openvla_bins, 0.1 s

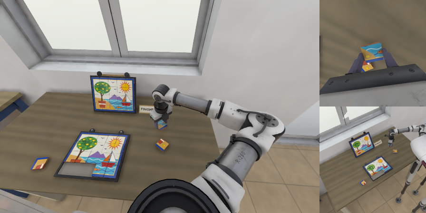R 8 99 696, 1 70 72, 81 -42 40, 54. Base. Camera 633, 0 -70 -71

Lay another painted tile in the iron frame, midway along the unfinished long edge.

112 135 121 128 133 134 104 128 128 128
